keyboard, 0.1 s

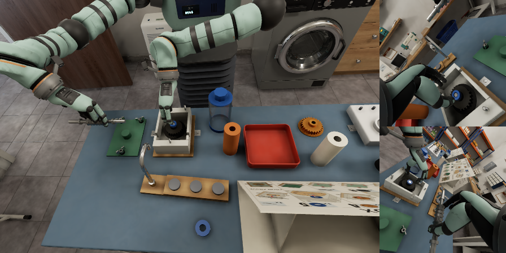R -290 389 329, 0 100 0, 93 0 -37, 31, tips 14 9 105, 12 69 105, 5 38 53. L -118 492 421, 0 100 0, 5 0 100, 37, tips 12 -14 104, 18 -64 105, 3 -64 105. Base. Camera 601, -8 80 60, 99 10 0

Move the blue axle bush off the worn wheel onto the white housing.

R> x15 L> f8
